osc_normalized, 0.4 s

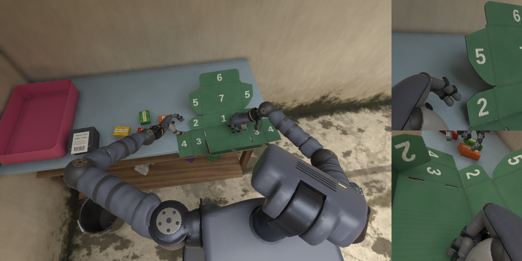R 554 -56 14, -13 12 -98, 37 93 6, 0, tips 21 44 80, 18 44 123, 6 43 74, -10 40 66, -22 39 60. L 570 215 71, 9 -72 -69, -100 -7 -6, 62, tips 15 -8 124, 23 -85 125, 6 -85 125, -10 -40 66, -22 -39 60. Base. Camera -15 152 972, 52 -1 -85, -5 -100 -2

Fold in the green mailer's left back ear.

[0.000, 0.000, 0.000, 0.000, 0.000, 0.000, 1.00, 0.000, 0.000, 0.000, 0.000, 0.015, 0.001, 0.000, 0.000, 0.000, 0.000, 0.000, 0.000, 0.000, 0.000, 0.000, 0.174, -0.116, -0.174, 0.018, 0.391, 0.147, -0.30, 0.000, 0.000, 0.000, 0.000, 0.000, 0.000, 0.000, 0.000, 0.000, 0.000, 0.000, 0.000, 0.000, 0.000, 0.000, 0.000, 0.000, 0.000]
